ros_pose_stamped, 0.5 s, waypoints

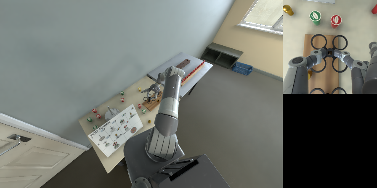R 568 -238 922, -13 53 -84, 95 31 4, 18, tips 0 -22 175, 30 109 169, 0 19 177, -30 109 169. Base. Camera 10 125 1819, 57 -26 -78, -41 -91 0
pose: {position: {x: 0.5684, y: -0.2378, z: 0.9220}, orientation: {x: -0.559, y: -0.779, z: -0.182, w: 0.217}}
gripper: {position: 0.0180}
thumb: {thumb_x: 0.0000, thumb_y: -0.0219, thumb_z: 0.1752}
index: {index_x: 0.0303, index_y: 0.1086, index_z: 0.1689}
middle: {middle_x: 0.0000, middle_y: 0.0194, middle_z: 0.1768}
ring: {ring_x: -0.0303, ring_y: 0.1086, ring_z: 0.1689}
base: {forward: 0.0000, left: 0.0000, turn_left: 0.000}

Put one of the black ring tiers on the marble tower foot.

pose: {position: {x: 0.5713, y: -0.1855, z: 0.9886}, orientation: {x: -0.559, y: -0.779, z: -0.182, w: 0.217}}
gripper: {position: 0.0033}
thumb: {thumb_x: 0.0000, thumb_y: -0.0063, thumb_z: 0.1690}
index: {index_x: 0.0303, index_y: 0.0964, index_z: 0.1753}
middle: {middle_x: 0.0000, middle_y: -0.0030, middle_z: 0.1674}
ring: {ring_x: -0.0303, ring_y: 0.0975, ring_z: 0.1748}
base: {forward: -0.0001, left: 0.0000, turn_left: 0.000}
